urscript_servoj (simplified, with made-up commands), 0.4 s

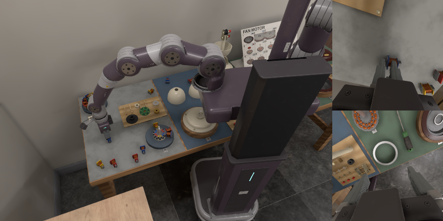R joints 40 -3 38 127 0 17 -40, 232 -332 248, 0 0 -100, 0 -100 0, 94. L joints 89 69 21 56 0 33 -158, 65 674 39, 0 0 -100, -93 -36 0, 15. Torso joints 810. Base. Camera -665 403 967, 68 -3 -73, -8 -100 -3
right: servoj([0.6987, -0.0507, 0.6686, 2.2227, 0.0011, 0.3027, -0.6998])
right: rq_move(0)
left: servoj([1.5585, 1.2115, 0.3665, 0.9838, -0.0045, 0.5797, -2.7584])
left: rq_move(214)
set_torso([0.810])
set_base([0.000, 0.000, 0.0000])

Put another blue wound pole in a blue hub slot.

right: servoj([0.6969, -0.0524, 0.6684, 2.2243, -0.0003, 0.3026, -0.6965])
left: servoj([1.5604, 1.2133, 0.3696, 0.9839, 0.0018, 0.5698, -2.7659])
left: rq_move(255)
set_base([0.000, 0.000, -0.0005])
